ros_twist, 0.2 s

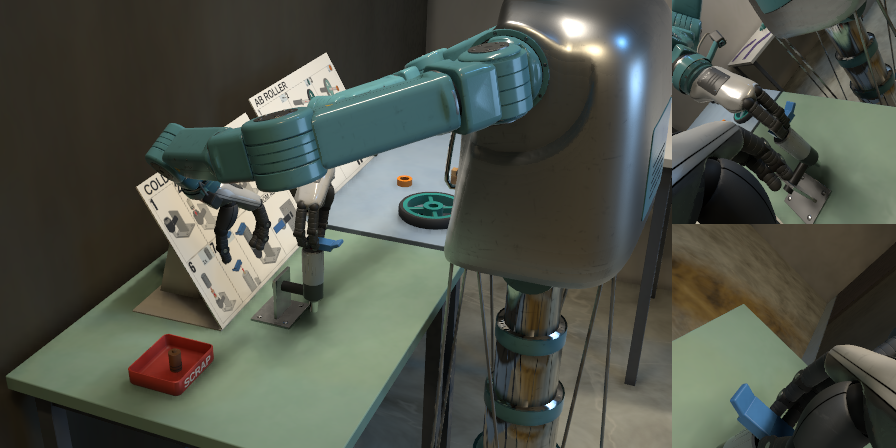R 362 136 174, 0 0 -100, -6 100 0, 17, tips 15 30 124, 21 62 125, 4 63 125. L 424 278 207, 0 0 -100, 30 96 0, 51, tips 15 -14 124, 21 -80 125, 4 -80 125. Base. Camera -300 1354 886, 41 -80 -44, -89 -45 -1

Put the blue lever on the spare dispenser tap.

right_twist: {linear: {x: 0.000, y: -0.002, z: -0.016}, angular: {x: 0.00, y: 0.00, z: 0.00}}
right_gripper: {position: 0.003}
right_thumb: {thumb_x: 0.000, thumb_y: 0.000, thumb_z: 0.000}
right_index: {index_x: 0.000, index_y: 0.000, index_z: 0.000}
right_middle: {middle_x: 0.000, middle_y: 0.000, middle_z: 0.000}
left_twist: {linear: {x: 0.000, y: 0.000, z: 0.000}, angular: {x: 0.00, y: 0.00, z: 0.00}}
left_gripper: {position: 0.052}
left_thumb: {thumb_x: 0.000, thumb_y: 0.000, thumb_z: 0.000}
left_index: {index_x: 0.000, index_y: 0.000, index_z: 0.000}
left_middle: {middle_x: 0.000, middle_y: 0.000, middle_z: 0.000}
cmd_vel: {linear: {x: 0.000, y: 0.000}, angular: {z: 0.00}}
